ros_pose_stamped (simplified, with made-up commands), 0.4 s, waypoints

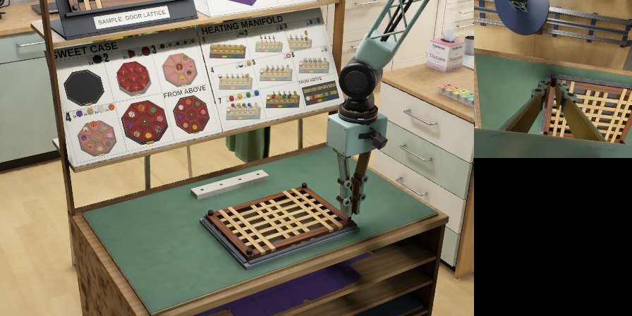R 506 356 85, 0 0 -100, 0 100 0, 12. Base. Camera -620 1306 950, 78 -43 -45, -49 -87 0
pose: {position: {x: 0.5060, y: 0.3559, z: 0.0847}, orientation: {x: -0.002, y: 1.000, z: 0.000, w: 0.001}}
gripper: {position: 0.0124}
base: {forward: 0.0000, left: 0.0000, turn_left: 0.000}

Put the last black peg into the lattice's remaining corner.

pose: {position: {x: 0.5073, y: 0.3564, z: 0.0837}, orientation: {x: -0.002, y: 1.000, z: 0.000, w: -0.001}}
gripper: {position: 0.0004}
base: {forward: 0.0000, left: -0.0001, turn_left: 0.000}
